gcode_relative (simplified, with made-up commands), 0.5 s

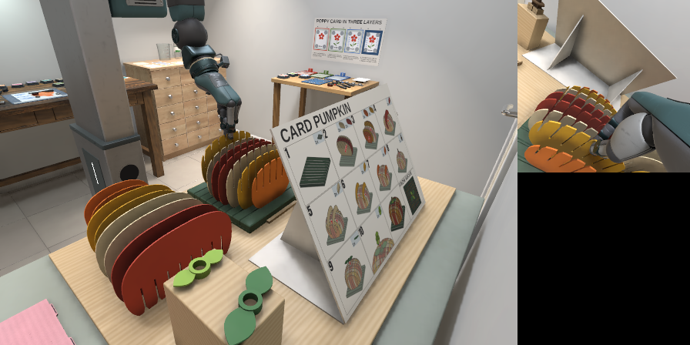R 5 -495 1002, 1 -3 -100, -16 -99 3, 0, tips 15 39 125, 17 51 126, 7 44 66. Base. Camera -430 -980 1246, 66 59 -47, 67 -74 1

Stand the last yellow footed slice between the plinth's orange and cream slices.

G91 G1 X1.9 Y-0.2 Z-6.4
